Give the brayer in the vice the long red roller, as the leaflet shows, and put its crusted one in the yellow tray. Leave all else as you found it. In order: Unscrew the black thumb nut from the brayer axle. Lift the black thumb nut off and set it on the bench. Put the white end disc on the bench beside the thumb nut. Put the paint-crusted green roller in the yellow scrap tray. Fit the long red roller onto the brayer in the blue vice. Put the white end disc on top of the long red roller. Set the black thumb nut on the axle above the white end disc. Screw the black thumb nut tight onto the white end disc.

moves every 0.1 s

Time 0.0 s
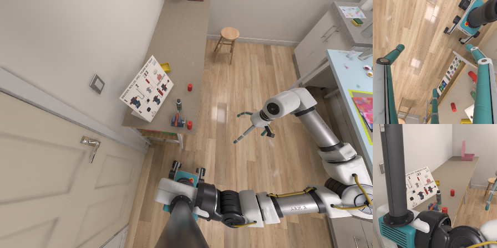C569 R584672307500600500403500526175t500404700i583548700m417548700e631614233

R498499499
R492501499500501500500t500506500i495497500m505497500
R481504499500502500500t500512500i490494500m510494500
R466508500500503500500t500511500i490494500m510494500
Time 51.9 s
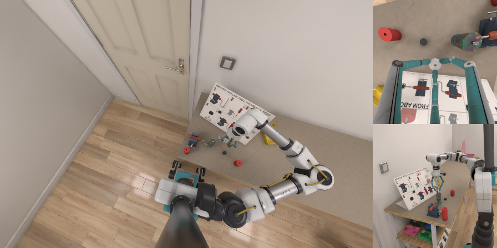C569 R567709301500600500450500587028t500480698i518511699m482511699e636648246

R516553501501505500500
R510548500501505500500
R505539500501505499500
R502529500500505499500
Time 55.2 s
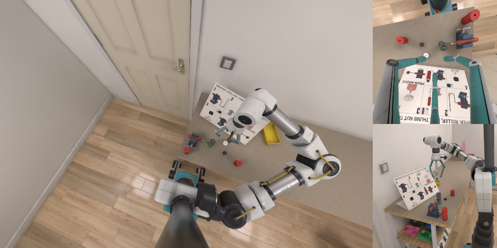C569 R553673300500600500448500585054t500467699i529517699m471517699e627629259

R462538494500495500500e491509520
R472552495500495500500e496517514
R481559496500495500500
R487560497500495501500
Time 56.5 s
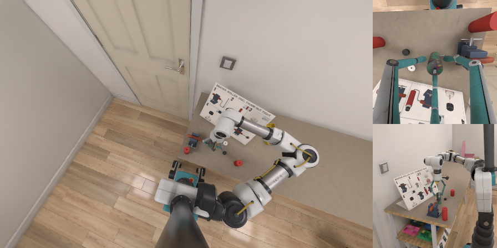C569 R543709298500600500437500578054t500467699i529517699m471517699e625644268

hold
Rt500505500i496497500m504497500
Rt500510500i491495500m509495500
Rt500509498i488493497m512493497
Rt500500501i500500501m500500501
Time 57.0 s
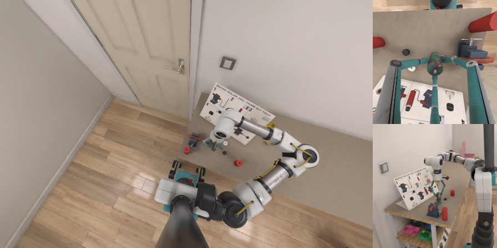C569 R543710298500600500437500578039t500475699i522513699m478513699e625644267

Rt500506499i493496499m506496499
Rt500523493i474485490m526485490
Rt500537485i456474477m544475477
Rt500537484i453473474m546473474
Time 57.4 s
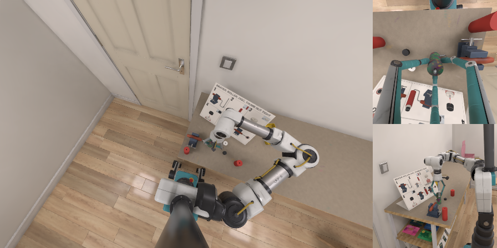C569 R543710298500600500438500578034t500478698i520512699m480512698e625644267

R498492500500504500500t500534486i455474476m544474477
R498481500500511500500t500533487i456474477m543474478
R498465500500517500500t500534487i455474476m543473477
R498450500501520500500
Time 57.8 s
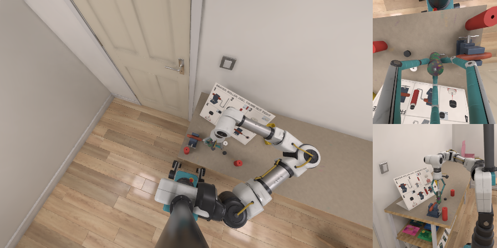C569 R543705298500600500445500584032t500478698i520512698m481512698e625641267

R498439500500521499500
R498433500500522499500e495466496
R498429500500522500500t500533487i456474477e495463494
R499428499500522500500t500532487m542474478e493462492
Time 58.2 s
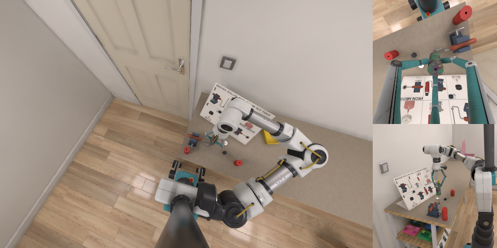C569 R543685299500600500468500595032t500479698i520512699m481512698e623631267

R507437494500522500500i456475477e498470486
R521453487500522499500e510475468
R536472478500522500500t500533487i455474476m544473477e523488450
R549490472500521500500i454473475m544472476e532505439
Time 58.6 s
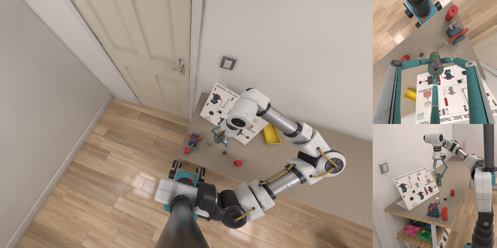C569 R549668295500600500492500600032t500479697i520512699m481512698e625621259

R557502471500521500500e534519435
R561508473500521500500e531527434
R562510476500522500500e527530433
R563512479499522499500
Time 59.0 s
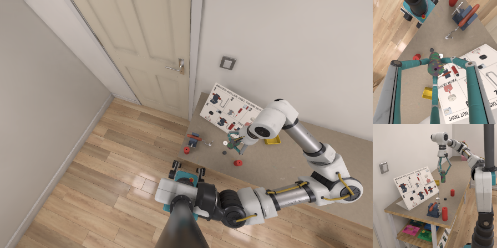C569 R566669288499600500514500599032t500479697i520512698m481512698e635628237

R564513483499522499500
R564514487499522499500
R565514491500522499500
R565515496500522499500
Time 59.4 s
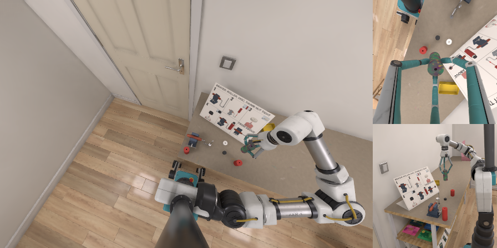C569 R590675283499600500541500591032t500479697i520512698m481512698e640639219

R566516501500522499500
R565516506500521499500
R564517510500521499500
R563517515500522499500
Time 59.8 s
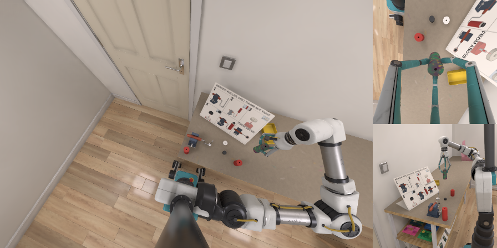C569 R612680284499600500562501578032t500479697i520512698m481512698e640645209

R562518520500522499500
R561518524500522498500
R559519528500522498500
R556519532501522498500i454474475m544473476
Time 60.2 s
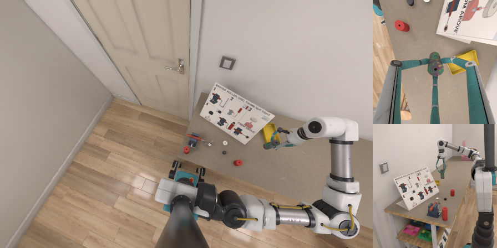C569 R633687292499600499580502560032t500479697i520512698m481512698e640647210

R554520536501521499500
R552521538501521499500
R549521540501521499500
R545522541501522498500e498491538
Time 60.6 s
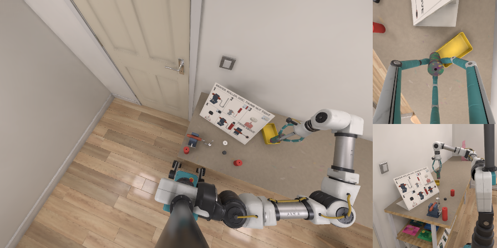C569 R651695304498600499592502538032t500479697i520512698m481512698e640646219

R538523538501522498500e497491538
R530523532501522498500
R520518522501518498500
R510510513
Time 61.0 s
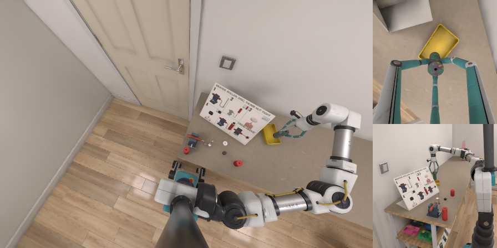C569 R662702314499600499599501515032t500479697i520512698m481512698e638643229

R502503505501505499500
R499499501t500532488i453475475
hold
hold
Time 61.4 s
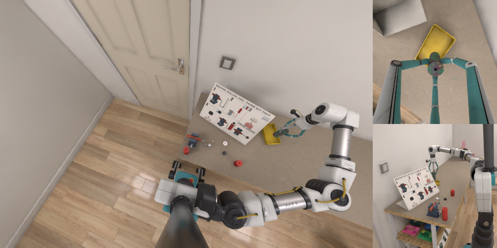C569 R663704315500600500599500510032t500479697i520513698m481512698e638643230

R492493499
R487492499
R486503499
R489519499
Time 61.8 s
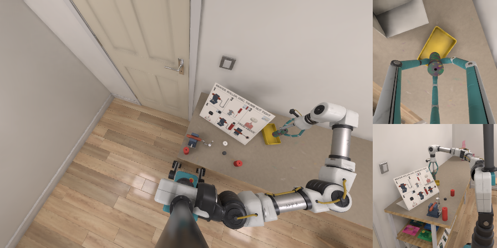C569 R661703315500600500599500510032t500479697i520513698m481512698e639643229

R494530499t500531489i454474476
R497531499
R498524499
R498517499t500531489i455475476m543474477
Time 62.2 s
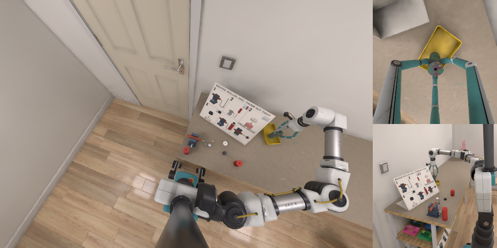C569 R660713315500600500599500510032t500479698i520512699m481512698e639646228

R498510499
hold
Rt500530490i456476477m542475478
hold
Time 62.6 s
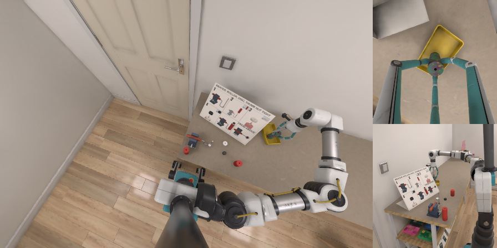C569 R659716315500600500599500510033t500478698i520512698m481512698e639647228

hold
R499499499500501500500t500515495i476487491m523487491
R499498499500503500500t500501500i500500501m501500500
Rt500499500i501501500m499501500
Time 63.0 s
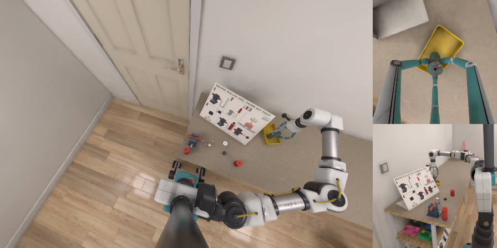C569 R660716315500600500600500509035t500477698i521513699m480512698e639647228

R499499499500504500500t500499500i501501500m499501500
R499499499500504500500t500499500i501501500m499500500
R498497499t500498500i501501500m498501500
R498487499500495500500t500493500i506503500m494503500
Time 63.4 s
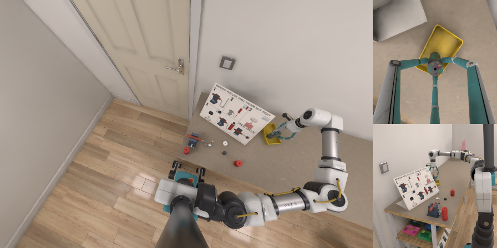C569 R660716315500600500600500505039t500475698i523514699m478514699e639647228

R498475499500486500500t500491501
R499459500500479500500t500494501m496502501
R498447500500477499500t500498501
R497438499500476499500e497479510
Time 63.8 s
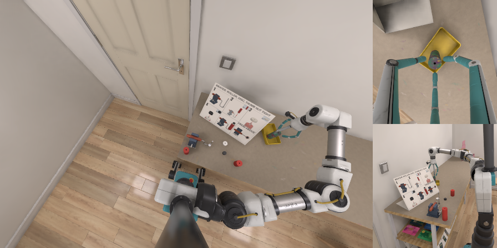C569 R659705315500600500597500524054t500466699i528517699m472517699e639645229

R495434497500476500500m499500500
R490434493500476500500i501500500
R482437488500476500500
R473442483499476500500
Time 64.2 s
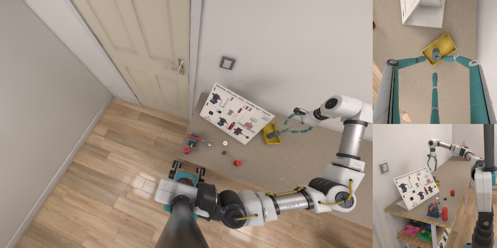C569 R657684314500600500587500550054t500466700i529517699m471517700e638638230

R464447478499476500500
R457454474499477500500e499486485
R452461472500477500500e499483478
R447467471500476500500e498480476
